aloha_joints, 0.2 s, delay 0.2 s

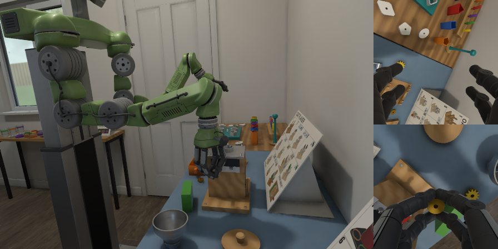R joints 0 4 72 30 130 134 -95, 568 -193 153, 0 0 -100, -71 -71 0, 0, tips 19 -6 147, 18 6 147, -18 6 147, -18 -5 147. L joints 29 -7 64 89 126 142 -55, 513 431 328, 52 27 -81, 72 38 58, 98, tips 19 57 147, 18 -57 147, -18 -57 147, -18 57 147. Torso joints 745. Base. Camera 699 -873 466, -27 94 -21, 96 26 -8
[0.502, -0.122, 1.110, 1.552, 2.190, 2.471, -0.967, 0.77, 0.019, 0.057, 0.147, 0.018, -0.057, 0.147, -0.018, -0.057, 0.147, -0.018, 0.057, 0.147, -0.008, 0.064, 1.253, 0.532, 2.269, 2.344, -1.650, 0.00, 0.019, -0.006, 0.147, 0.018, 0.006, 0.147, -0.018, 0.006, 0.147, -0.018, -0.005, 0.147, 0.745, 0.000, 0.000, 0.000]

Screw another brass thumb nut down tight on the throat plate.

[0.503, -0.123, 1.111, 1.552, 2.191, 2.472, -0.968, 0.78, 0.019, 0.057, 0.147, 0.018, -0.057, 0.147, -0.018, -0.057, 0.147, -0.018, 0.057, 0.147, -0.089, 0.357, 1.207, 0.279, 2.284, 2.323, -2.184, 0.00, 0.019, 0.000, 0.144, 0.018, -0.003, 0.142, -0.018, -0.003, 0.143, -0.018, 0.004, 0.142, 0.745, 0.000, 0.000, 0.000]
